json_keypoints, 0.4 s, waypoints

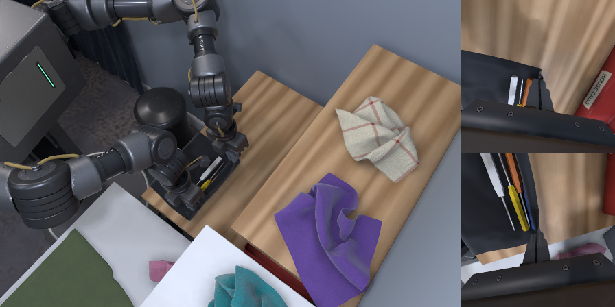R 574 -3 855, 17 -3 -98, 97 -19 18, 2. L 614 179 854, 18 -3 -98, 96 -19 18, 2. Base. Camera 858 -269 1842, -23 41 -88, 90 44 -3
{"right": {"points": [553.5, 0.2, 972.6, 563.9, -1.4, 852.6, 585.0, -5.5, 856.5]}, "left": {"points": [592.1, 183.1, 972.0, 624.3, 177.2, 856.1, 603.2, 181.4, 852.1]}, "base": [0.0, 0.0, 0.000]}

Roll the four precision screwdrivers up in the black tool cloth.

{"right": {"points": [526.7, 6.1, 978.8, 546.0, 2.2, 859.9, 567.7, -2.0, 865.7]}, "left": {"points": [565.9, 188.2, 978.7, 607.5, 180.3, 865.8, 585.8, 184.6, 859.8]}, "base": [-0.1, 0.0, 0.000]}
